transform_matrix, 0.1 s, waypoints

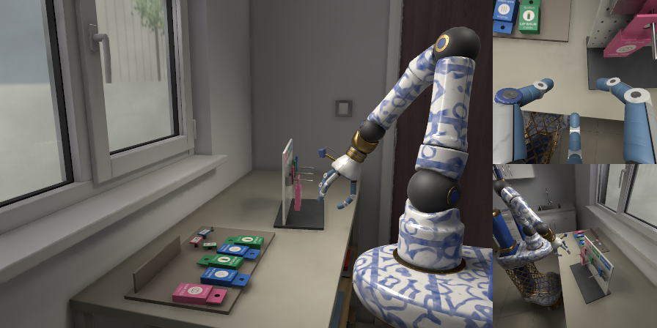R 332 -245 979, 50 5 -87, -33 -91 -24, 74, tips 0 -45 146, 39 22 146, -38 22 146. Base. Camera 174 983 1351, 32 -92 -21, -95 -33 -2
matrix: 0.800 -0.335 0.497 0.332 -0.410 -0.911 0.046 -0.245 0.437 -0.241 -0.866 0.979; gripper: 0.074; thumb: 0.000 -0.045 0.146; index: 0.039 0.022 0.146; middle: -0.038 0.022 0.146
base: 0.000 0.000 0.000

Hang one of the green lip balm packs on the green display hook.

matrix: 0.864 -0.369 0.342 0.356 -0.405 -0.914 0.037 -0.199 0.299 -0.171 -0.939 0.987; middle: -0.039 0.022 0.147
